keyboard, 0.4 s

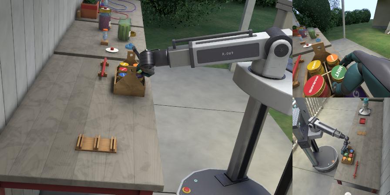R 35 639 1539, -49 74 46, 68 0 73, 56, tips 15 12 122, 24 82 123, 6 83 123, -8 31 78, -18 32 70. Base. Camera 1523, 6 45 89, 99 -12 0

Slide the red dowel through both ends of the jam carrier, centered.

> d8 r32 s8 i1 q6 l2 x19 thumb 0 -2 0 index 0 -13 0 middle 0 -14 0
